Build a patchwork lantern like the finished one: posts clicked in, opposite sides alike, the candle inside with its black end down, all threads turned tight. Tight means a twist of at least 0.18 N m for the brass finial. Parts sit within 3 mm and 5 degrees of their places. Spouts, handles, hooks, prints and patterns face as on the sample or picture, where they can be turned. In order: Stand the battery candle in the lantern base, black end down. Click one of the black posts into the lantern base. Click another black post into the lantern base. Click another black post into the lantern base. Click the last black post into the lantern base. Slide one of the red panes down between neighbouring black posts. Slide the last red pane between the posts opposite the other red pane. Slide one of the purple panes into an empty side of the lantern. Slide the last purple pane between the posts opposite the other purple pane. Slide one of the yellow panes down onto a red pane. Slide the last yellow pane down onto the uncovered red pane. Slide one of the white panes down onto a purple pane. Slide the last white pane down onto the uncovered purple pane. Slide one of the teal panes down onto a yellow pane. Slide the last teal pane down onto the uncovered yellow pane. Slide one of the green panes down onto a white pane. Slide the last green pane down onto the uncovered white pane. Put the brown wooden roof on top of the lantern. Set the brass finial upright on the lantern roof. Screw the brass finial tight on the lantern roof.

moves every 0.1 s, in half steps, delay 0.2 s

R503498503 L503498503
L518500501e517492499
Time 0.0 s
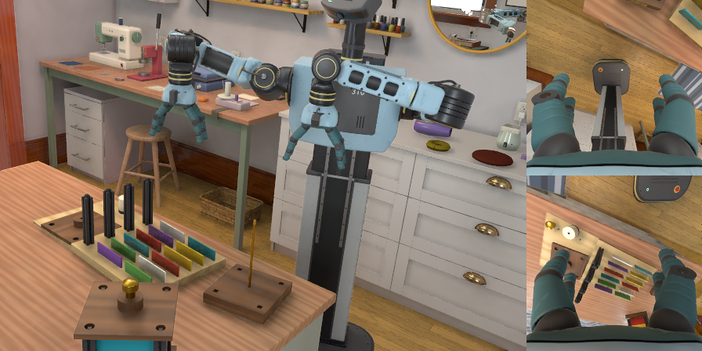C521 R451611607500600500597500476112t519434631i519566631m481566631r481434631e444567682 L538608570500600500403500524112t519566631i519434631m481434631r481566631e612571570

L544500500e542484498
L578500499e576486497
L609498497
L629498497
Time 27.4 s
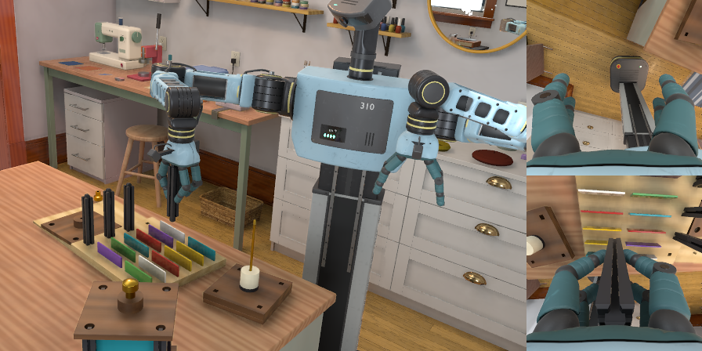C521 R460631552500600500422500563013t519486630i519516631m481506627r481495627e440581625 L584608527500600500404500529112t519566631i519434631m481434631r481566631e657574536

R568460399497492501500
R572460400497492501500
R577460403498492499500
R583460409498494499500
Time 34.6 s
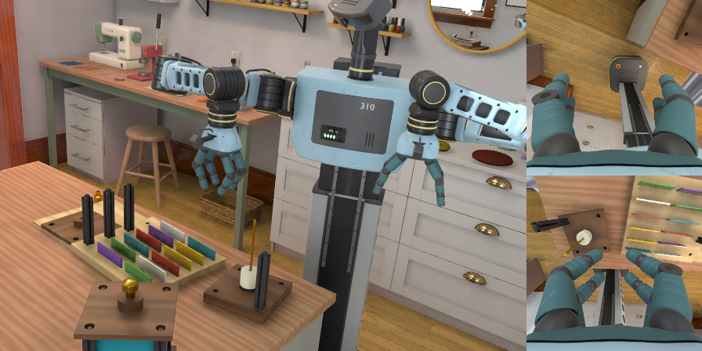C521 R478615538500600498419501558029t519478631i519523631m481523631r481478631e444574609 L584608527500600500404500529112t519566631i519434631m481434631r481566631e657575536

R404512593502508501500
R404514593502510501500
R402516592503510502500
R403520590502510501500
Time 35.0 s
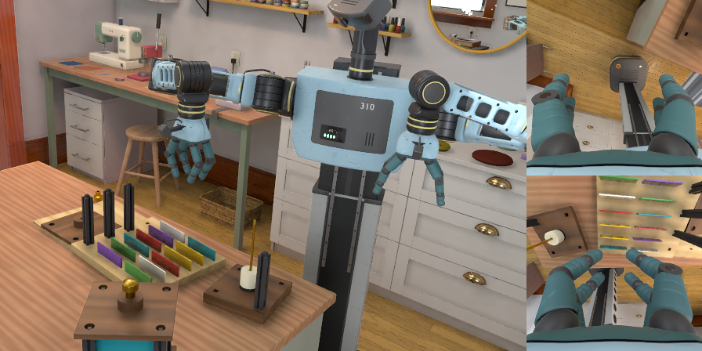C521 R461617554500600498422501563029t519478631i519523631m481523631r481478631e440580630 L584608527500600500404500529112t519566631i519434631m481434631r481566631e657575536

R403524590502510501500
R405528591502510501500
R409536589503510502500e525530574
R415548583502510501500e526528565
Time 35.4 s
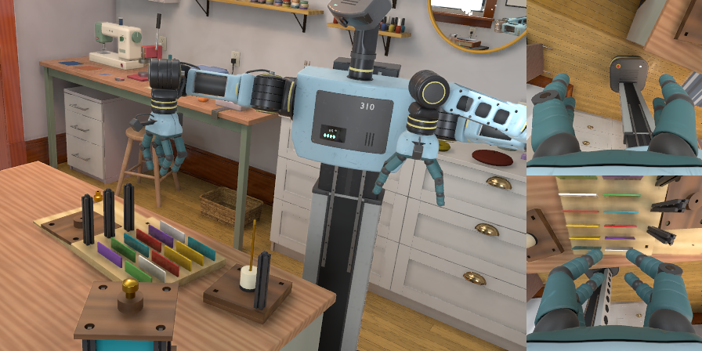C521 R443621570500600498426501567029t519478631i519523631m481523631r481478631e443585648 L584608527500600500404500529112t519566631i519434631m481434631r481566631e657575536

R432554565502510501500e522522551
R455552543501508503500e517516535
R479538525
R494520510
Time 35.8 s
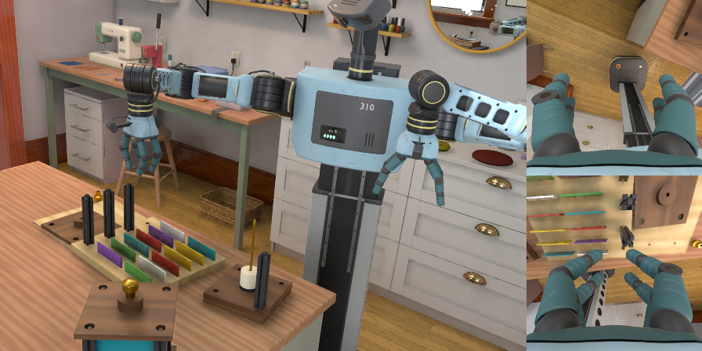C521 R430628583501600499430501571029t519478631i519523631m481523631r481478631e446589656 L584608527500600500404500529112t519566631i519434631m481434631r481566631e657575536

hold
hold
hold
R503518502
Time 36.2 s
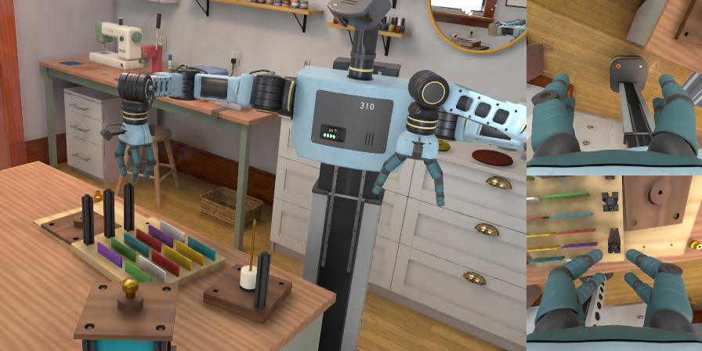C521 R427633585499600499431500573029t519478631i519523631m481523631r481478631e448590659 L584608527500600500404500529112t519566631i519434631m481434631r481566631e657575536

R503542502
R502570501
R502588501
R502596501500500500500
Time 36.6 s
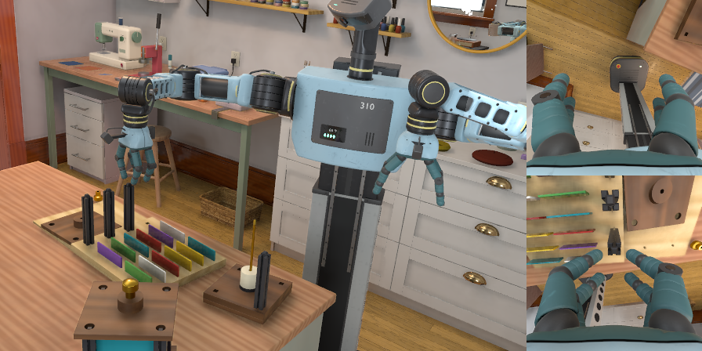C521 R427638585500600500431500573029t519478631i519523631m481523631r481478631e448590659 L584608527500600500404500529112t519566631i519434631m481434631r481566631e657575536

R503592504
R501570503
R503546502t500507500i500494500m500494500r500506500
R502524501t500503499i500497499m500498499r500502499
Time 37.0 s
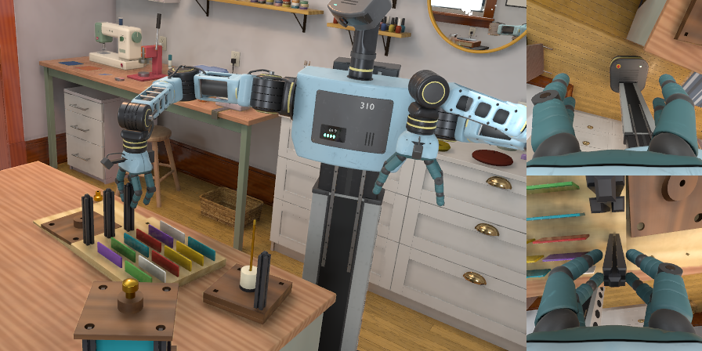C521 R427653585500600500431500573029t519478631i519523631m481523631r481478631e447589659 L584608527500600500404500529112t519566631i519434631m481434631r481566631e657575536

Rt500507498i500489497m500490497r500510497
R502502501t500506500i500495500m500496500r500504500
Rt500504501
Rt500498501i500503501m500499502r500501502
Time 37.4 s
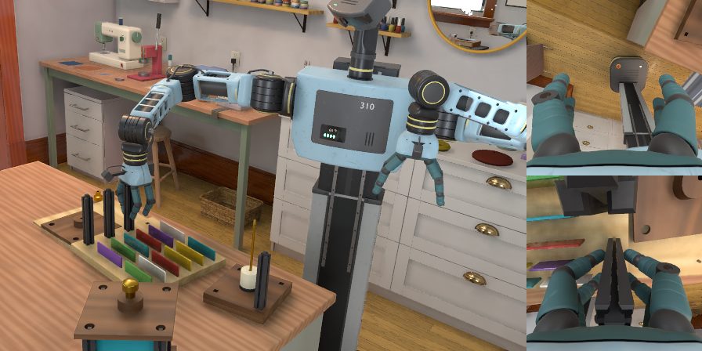C521 R427659585499600500431500573018t519483630i519517630m481517630r481483630e447589658 L584608527500600500404500529112t519566631i519434631m481434631r481566631e657575536

Rm500497501r500503501
Rm500496500r500504500
R501498503t500506498i500493498m500495498r500505498
R503478504t500513496i500483494m500488494r500512494e503506504
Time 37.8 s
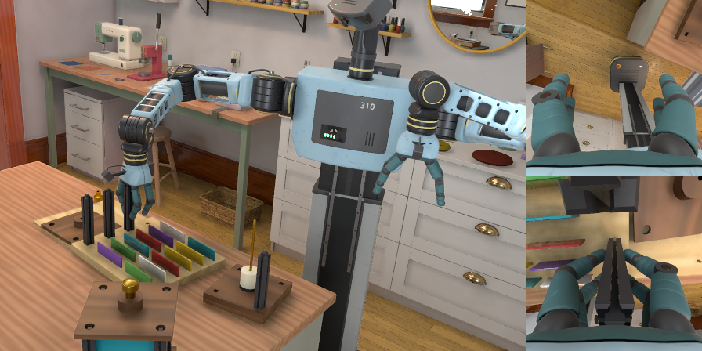C521 R427659585499600499431500573020t519482631i519519631m481514631r481486631e447589658 L584608527500600500404500529112t519566631i519434631m481434631r481566631e657575536

R506454501t500505500i500495500m500499500r500501500e503506506
R521436491500496500500t500503499i500495499m500497500r500503500e502508501
R541430480500492500500t500509496i500486495m500491497r500509497
R569440463500490500500t500515493i500477489m500482491r500518491
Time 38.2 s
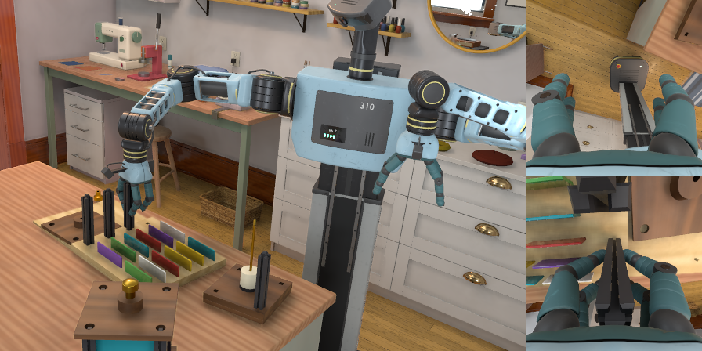C521 R427655585500600499431500573015t519485631i519517631m481508629r481492629e448590659 L584608527500600500404500529112t519566631i519434631m481434631r481566631e657575536

R592454451500490500500t500515493i500477488m500482490r500518490
R606470442501488498500t500516493i500476488m500482490r500518490
R612480439501488498500
R614488440501488498500
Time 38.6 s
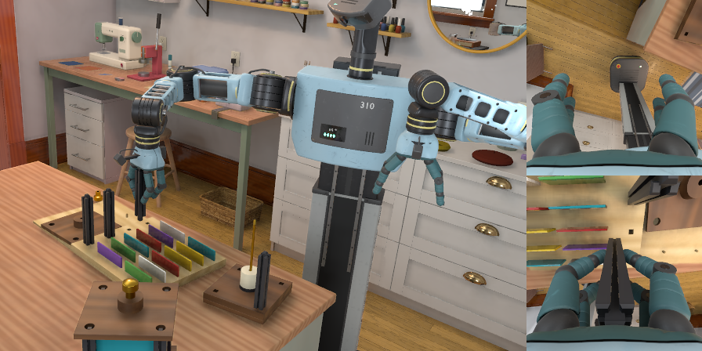C521 R439645578499600499427500568013t519486630i519515631m481506628r481495628e445588654 L584608527500600500404500529112t519566631i519434631m481434631r481566631e657574536

R616492441500490500500
R616498441498490499500
R617502439499490497500
R615504438499490497500
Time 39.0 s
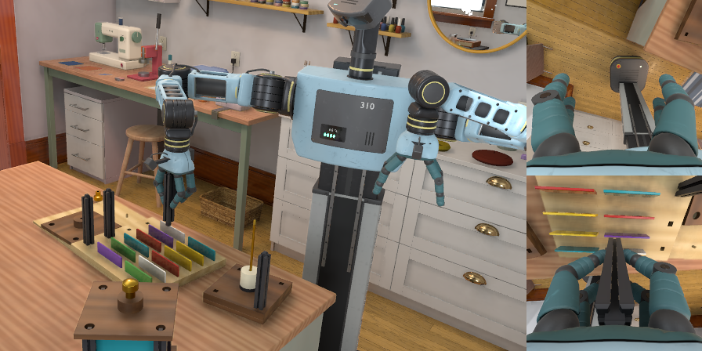C521 R459642567499600500422499563013t519486630i519515631m481505628r481495628e441584639 L584608527500600500404500529112t519566631i519434631m481434631r481566631e657574536

R615504438499490497500e505478377
R615506438498490499500e516474374
R615506438498490499500
R615508438498490499500
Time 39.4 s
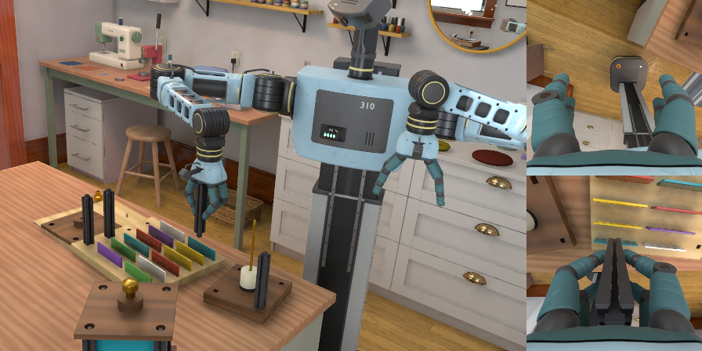C521 R480643556499600500418499558013t519486630i519515631m481505628r481495628e441580618 L584608527500600500404500529112t519566631i519434631m481434631r481566631e657574536

R617510439499490497500
R616514441499490497500
R614516440499490497500
R610520443497488498500
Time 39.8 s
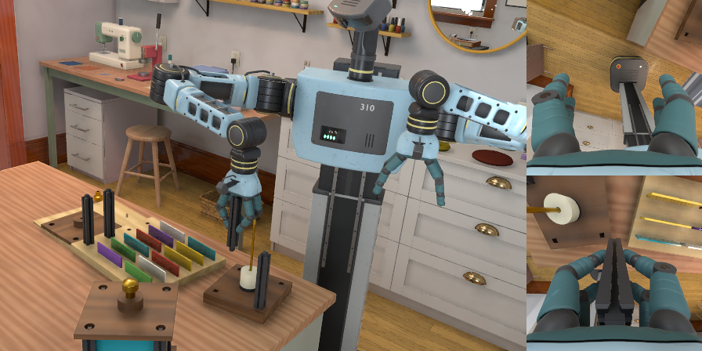C521 R498645546499600500415499553013t519486630i519515631m481505628r481495628e446578600 L584608527500600500404500529112t519566631i519434631m481434631r481566631e657575536

R602524445497490498500
R578528459497492498500
R552526472498494499500
R526518490
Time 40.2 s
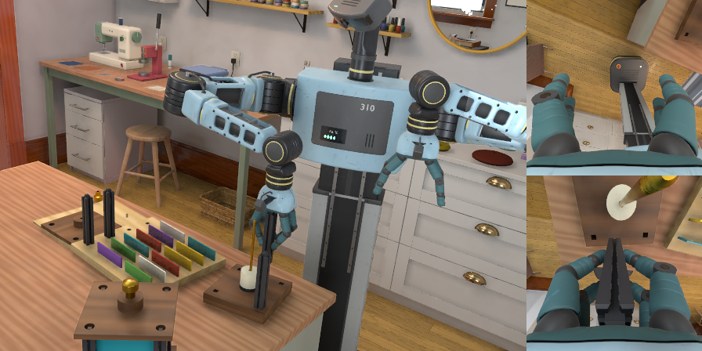C521 R519649534499600500412499547013t519486630i519515631m481505628r481495628e461580579 L584608527500600500404500529112t519566631i519434631m481434631r481566631e657575536

hold
R502502501
hold
hold
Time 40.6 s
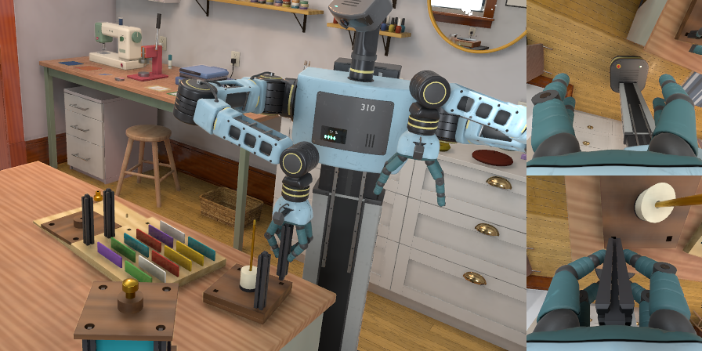C521 R524652531499600500411499545013t519486630i519515631m481505628r481495628e464581576 L584608527500600500404500529112t519566631i519434631m481434631r481566631e657575536

hold
R499500502
hold
R496502503
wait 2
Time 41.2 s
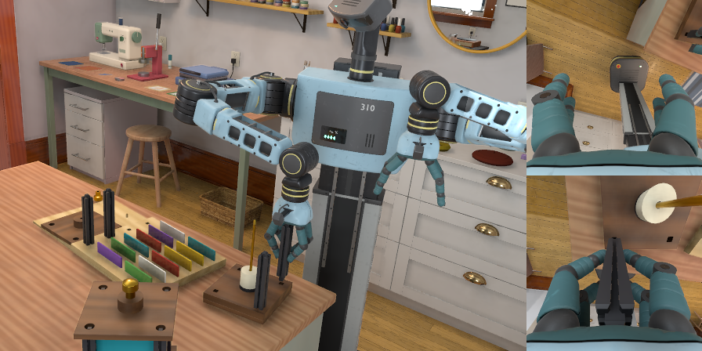C521 R524652531499600500411499545013t519486630i519515631m481505628r481495628e464581576 L584608527500600500404500529112t519566631i519434631m481434631r481566631e657575536

hold
R501500503499500497500
R502504501
R502510501
R500514500
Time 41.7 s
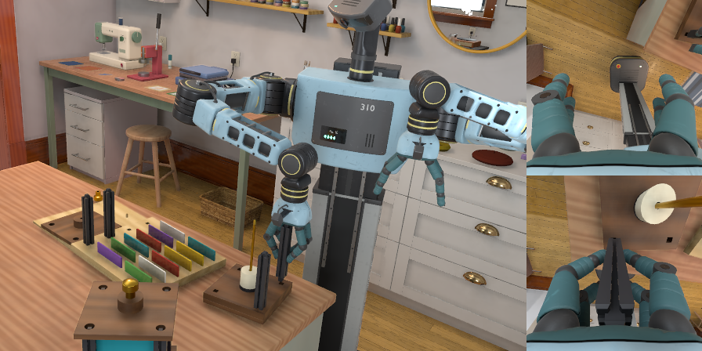C521 R524652531499600500411500545013t519486630i519515631m481505628r481495628e464582576 L584608527500600500404500529112t519566631i519434631m481434631r481566631e657575536

R499518502
R501520503e505502496
R501524503
R499524502
